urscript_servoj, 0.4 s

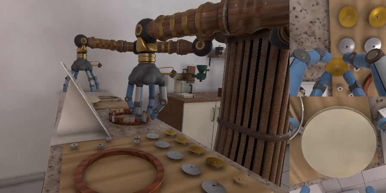R joints 52 90 -90 70 90 -89 -9, 800 -486 992, 0 0 -100, 89 45 0, 195, tips 0 -110 179, 109 0 179, 0 109 179, -109 0 179. L joints 39 86 -91 111 86 -91 27, 622 111 963, -1 1 -100, -70 71 1, 39, tips 0 28 179, 29 0 179, 0 -31 178, -30 0 179. Torso joints 301. Base. Camera 864 655 1121, -39 -91 -16, -92 39 3
servoj([0.9104, 1.5762, -1.5791, 1.2162, 1.5743, -1.5612, -0.1580]) # right
rq_move(0) # right
set_thumb([0.000, -0.110, 0.179]) # right
set_index([0.109, 0.000, 0.179]) # right
set_middle([0.000, 0.109, 0.179]) # right
set_ring([-0.109, 0.000, 0.179]) # right
servoj([0.6840, 1.5015, -1.5872, 1.9401, 1.5048, -1.5865, 0.4667]) # left
rq_move(204) # left
set_thumb([0.000, 0.028, 0.179]) # left
set_index([0.029, 0.000, 0.179]) # left
set_middle([0.000, -0.031, 0.178]) # left
set_ring([-0.030, 0.000, 0.179]) # left
set_torso([0.301])
set_base([0.000, 0.000, 0.0000])

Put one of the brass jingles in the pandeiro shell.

servoj([0.9109, 1.5777, -1.5777, 1.2171, 1.5759, -1.5628, -0.1578]) # right
servoj([0.4740, 1.4988, -1.5719, 1.7786, 1.4997, -1.5825, 0.5136]) # left
rq_move(223) # left
set_thumb([0.000, 0.019, 0.175]) # left
set_index([0.017, 0.000, 0.173]) # left
set_middle([0.001, -0.020, 0.173]) # left
set_ring([-0.017, 0.002, 0.173]) # left
set_torso([0.300])
set_base([0.000, 0.000, -0.0004])
